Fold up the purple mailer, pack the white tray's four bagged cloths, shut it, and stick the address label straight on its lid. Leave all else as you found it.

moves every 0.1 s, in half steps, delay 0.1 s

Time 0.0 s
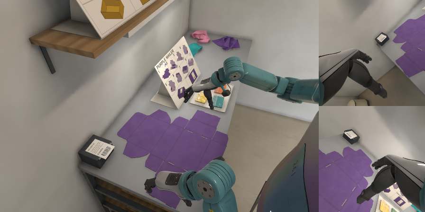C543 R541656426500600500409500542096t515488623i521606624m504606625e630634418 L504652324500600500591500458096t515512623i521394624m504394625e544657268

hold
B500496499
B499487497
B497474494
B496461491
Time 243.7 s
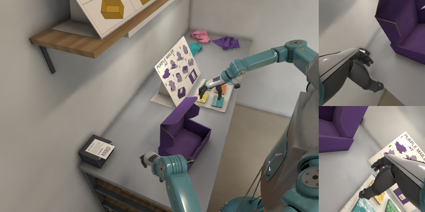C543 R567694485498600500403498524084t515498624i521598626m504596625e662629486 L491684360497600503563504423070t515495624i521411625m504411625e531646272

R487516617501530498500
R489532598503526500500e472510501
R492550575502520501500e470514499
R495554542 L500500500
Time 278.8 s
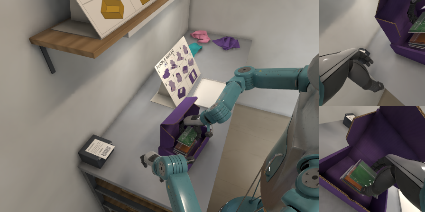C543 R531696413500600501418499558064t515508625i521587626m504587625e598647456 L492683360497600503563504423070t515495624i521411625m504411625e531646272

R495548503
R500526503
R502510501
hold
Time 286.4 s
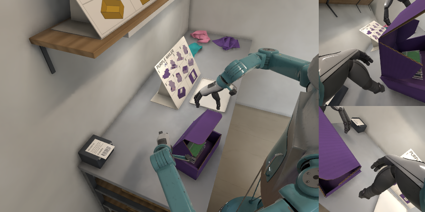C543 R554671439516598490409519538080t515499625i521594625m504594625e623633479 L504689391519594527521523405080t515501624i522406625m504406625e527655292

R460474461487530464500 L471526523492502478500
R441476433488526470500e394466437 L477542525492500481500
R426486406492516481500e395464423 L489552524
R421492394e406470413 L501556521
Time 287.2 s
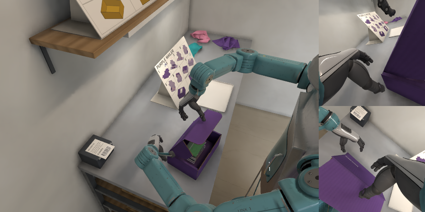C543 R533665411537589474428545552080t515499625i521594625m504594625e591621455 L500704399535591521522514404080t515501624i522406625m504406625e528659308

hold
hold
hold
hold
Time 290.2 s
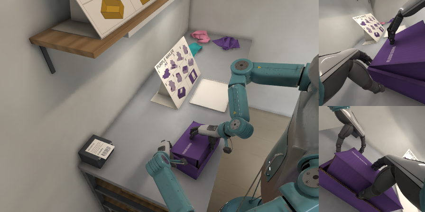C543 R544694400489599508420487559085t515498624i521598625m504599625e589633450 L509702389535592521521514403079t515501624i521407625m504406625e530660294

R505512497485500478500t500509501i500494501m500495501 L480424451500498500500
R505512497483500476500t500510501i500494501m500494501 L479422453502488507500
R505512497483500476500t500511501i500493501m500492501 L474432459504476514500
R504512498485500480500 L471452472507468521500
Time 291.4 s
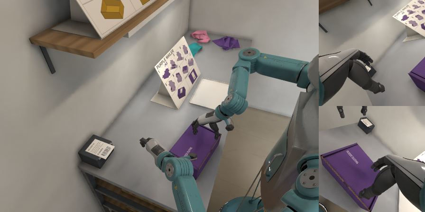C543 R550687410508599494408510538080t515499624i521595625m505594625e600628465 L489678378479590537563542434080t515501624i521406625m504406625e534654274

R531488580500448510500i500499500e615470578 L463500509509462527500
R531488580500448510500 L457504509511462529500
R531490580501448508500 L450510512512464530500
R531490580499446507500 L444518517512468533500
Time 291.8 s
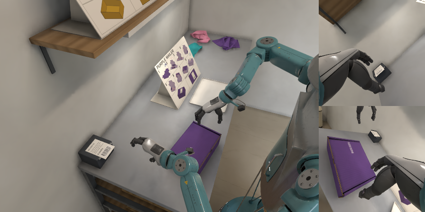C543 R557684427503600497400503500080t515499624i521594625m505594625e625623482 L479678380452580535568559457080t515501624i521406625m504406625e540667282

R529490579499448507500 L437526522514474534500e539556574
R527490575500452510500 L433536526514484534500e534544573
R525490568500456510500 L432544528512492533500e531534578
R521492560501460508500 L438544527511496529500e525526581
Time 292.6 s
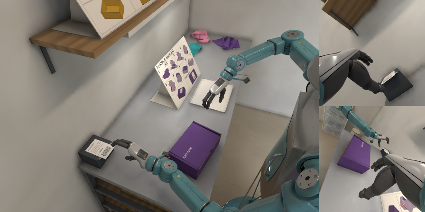C543 R566681453494600496417493445080t515499624i521594625m505594625e655618487 L455690389421550536545587479080t515501624i521406625m504406625e550682311

R501500498
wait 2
L500502500
R498512499e506544499 L500512500e510516510
R498528499e510592500 L500528500e516536515
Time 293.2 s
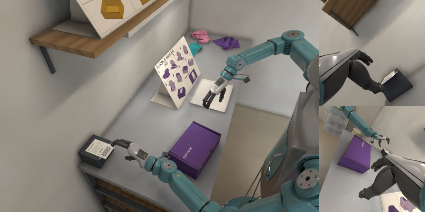C543 R566681452495600496417493445080t515499624i521594625m505594625e655618487 L455690389421550536545587479080t515501624i521406625m504406625e550681311

R502536501e512608497 L500538500e513548513
R500526503e509594495 L499526502e510542510
Re506570492 Le508524509
L501498498
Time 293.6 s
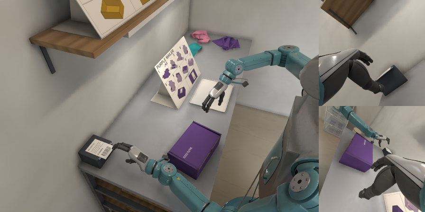C543 R566687452495600496416494445080t515499624i521594625m505594625e657638487 L455696389421550536546587479080t515501624i521406625m504406625e553690314

hold
hold
hold
Rt500502500i500497500m500497500 L466520517t500497500i500503500m500502500
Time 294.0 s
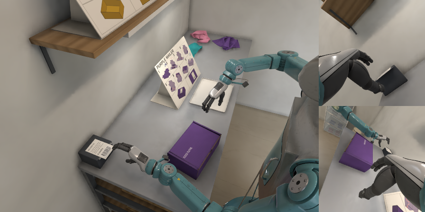C543 R566687452495600496416493445080t515499624i521594625m505594625e657642486 L455696389421550536545587479080t515501624i521406625m504406625e554691314

Rt500508500i500491500m500492500 L435536530t500491500i500508500m500508500
Rt500512500i500487500m500488500 L436528529t500487500i500512500m500512500
Rt500512500i500487500m500488500 L455510518t500488500i500512500m500512500
Rt500511500i500487500m499488500 L468502515t500489500i500512500m500512500
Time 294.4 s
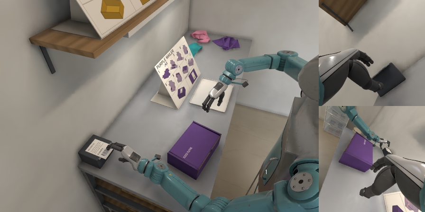C543 R566687452495600496416493445065t515506624i521586625m505587625e657642486 L445701394421550536545587479065t515493624i521413625m504413625e544683321

Rt500510500i500488500m499488500 L470500512t500490500i500512500m500512500
Rt500510500i500495500m500490500 L479500507t500491500i500512500m500512500
Rt500508500i500496500m500495500 Lt500491500i500505500m500505500
Rt500503500i500498500m500497500 Lt500493500i500505500m500505500
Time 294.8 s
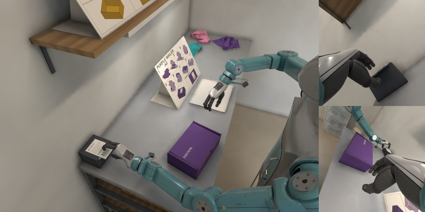C543 R566687452495600496416493445038t515519624i521572625m504572625e657642486 L439701396421550536545587479037t515480624i521429625m504428625e538677327

Rt500499500i500501500m500500501 Lt500497500m500503500
Rt500504499i500497500m500497500 Lt500501500i500501500m500501500
Rt500502500i500499500m500499500 Lt500494499i500505499m500502499
Rt500506499i500496499m500498499 Lt500496500i500505500m500505500
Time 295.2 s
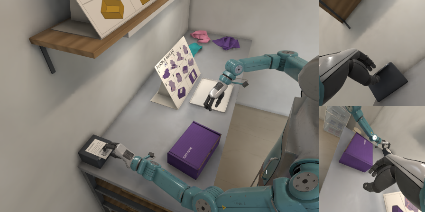C543 R566687452495600496416493445031t515524624i521570625m504569625e657642486 L439701396421550536545587479028t515475624i521433625m504432625e538677327

Rt499500500i501500500m500501500 Lt500496500
Ri500501500 Lt500497500i500504500m500504500
Lt500496500i500505500m500505500
Rt500499500 Li500505500m500505500
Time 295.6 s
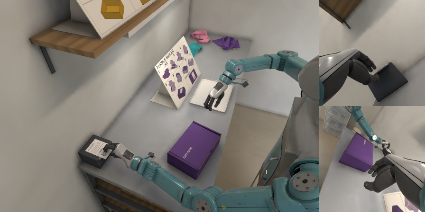C543 R566687452495600496416493445029t515525624i521569625m504569625e657642486 L439701396421550536545587479018t515470624i521438625m504437625e538677327

Lt500496500i500505500m500505500
Lt500496500i500505500m500505500
Lt500496500i500505500m500505500
Lt500496500i500505500m500505500
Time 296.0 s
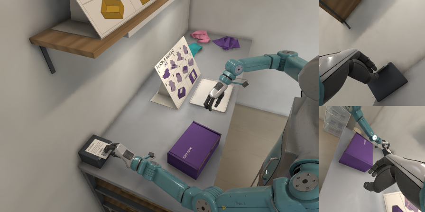C543 R566687452495600496416493445030t515524624i521569625m504569625e657642486 L439701396421550536545587479007t515466624i521444626m504443625e538677327

Lt500496500m500505500
Lt500498500i500501500
Lt501489496i499508496m500503498
Lt502477490i498516493m500506496
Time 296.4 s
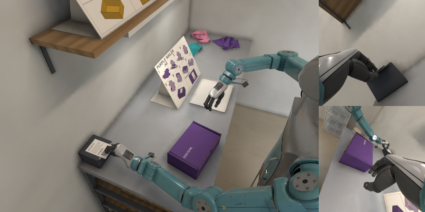C543 R566687452495600496416493445030t515524624i521569625m504569625e657642486 L439701396421550536545587479000t515463625i522448626m504448626e538677327

L500498500t504469485i498521490m501509494
L504486501t503472486i498520490m501510494
L510470497i498521489m501510494
L523454490
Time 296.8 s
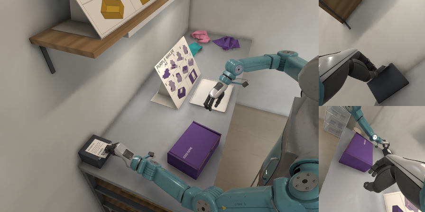C543 R566687452495600496416493445030t515524624i521569625m504569625e657642486 L439699397421550536545587479000t515459623i520449625m505448625e538677326

L536440483500498500500i499522489m499510495e540540468
L546432478e541538464
L553426478499500502500e530528452
L562426483e515516446
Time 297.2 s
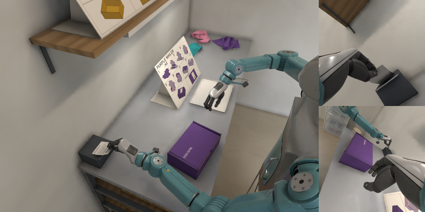C543 R566687452495600496416493445030t515524624i521569625m504569625e657642486 L448685393421550535546587480000t515458623i520449625m503449625e547686317

L573434494500504500500e508508448
L585450508498506499500e513508461
L594462523498506499500e519512479
L596472533500508500500e522514495
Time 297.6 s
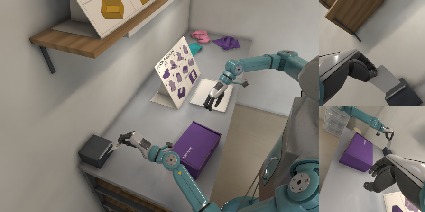C543 R566687452495600496416493445030t515524624i521569625m504569625e657642486 L465673392422551537546586478000t514458623i520449625m503449625e550689308

L596478537500508500500e525516504
L597482538498508499500
L599482540500508497500
L597482538500508497500
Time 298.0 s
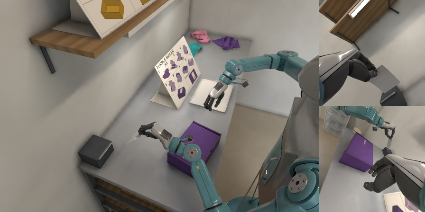C543 R566687452495600496416493445030t515524624i521569625m504569625e657642486 L483669399425551541545586475000t514458623i520449625m503449625e555691309

L596482540498508499500e525510523
L596480540498508499500e507502521
L597480538500508497500e494496521
L597484538500510497500e497496526
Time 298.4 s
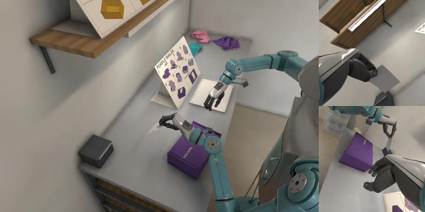C543 R566687452495600496416493445030t515524624i521569625m504569625e657642486 L507664408428553545545585471000t514458623i520449625m503449625e559693315

L593488537498508499500e515502532
L581506533498508499500e532510528
L564528525e535514510
L534540514
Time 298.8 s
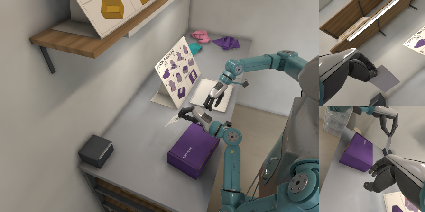C543 R566687452495600496416493445030t515524624i521569625m504569625e657642486 L525663415431554549544584468000t514458623i520449625m503449625e563694320

L512538504500502500500
L500526500
hold
hold
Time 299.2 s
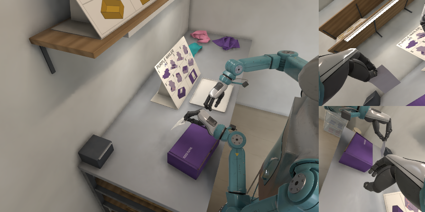C543 R566687452495600496416493445030t515524624i521569625m504569625e657642486 L529670417432554549544584468000t514458623i520449625m503449625e567696318

Lt504475488i498522488m502510494
B499500500
B490500500
B476500500
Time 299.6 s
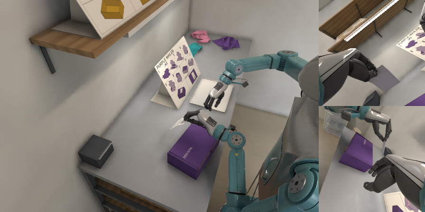C543 R566687452495600496416493445030t515524624i521569625m504569625e658642485 L530670417432554549544584468000t515459623i521450625m503449625e568696317

B466500500
B466500500
B476500500
hold
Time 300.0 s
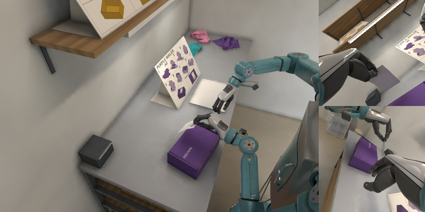C543 R579687445494600496417493445030t515524624i521569625m504569625e670642478 L542670409432554550543584468000t515459623i521450625m503449625e580696310

hold
L496502502
hold
hold
